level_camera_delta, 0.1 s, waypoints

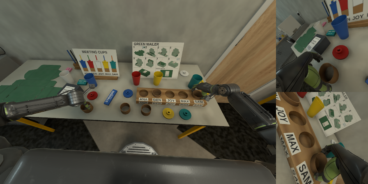R 452 574 399, 20 98 10, -43 -1 90, 63, tips 15 7 124, 24 85 125, 6 85 126, -10 43 56, -22 42 51. L -373 563 304, 0 100 1, 84 1 -55, 86, tips 15 4 124, 24 -97 125, 6 -97 126, -10 -40 66, -21 -39 59. Base. Head 3 54. Camera 632, 0 81 59, 100 0 0

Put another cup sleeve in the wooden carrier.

R500500500499500500510t500494500i500506500m500506500r500500500l501499501 L502522500500500500499t500500500i500500500m500500500r500500500l500500499 B500500500 E497500
